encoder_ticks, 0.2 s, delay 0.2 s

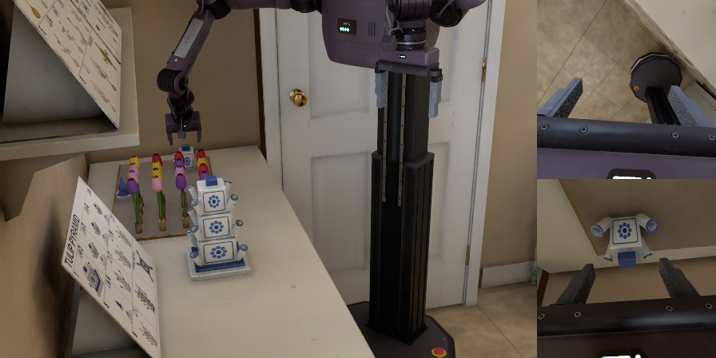R joints 80 74 -128 81 -68 -18 -128, 255 -614 125, -36 -44 -83, 77 -63 0, 82. L joints -25 130 29 109 -74 33 133, 445 333 453, 0 0 -100, 0 -100 0, 110. Torso joints 925. Base. Camera 1561 990 852, -67 -63 -40, -67 74 -5
2953,2891,592,2967,1271,1840,594,82,1762,3531,2375,3290,1206,2420,3559,110,925,0,0,2048

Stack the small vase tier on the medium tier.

2917,2885,610,2949,1289,1842,587,82,1762,3531,2375,3290,1206,2420,3559,110,926,0,0,2048
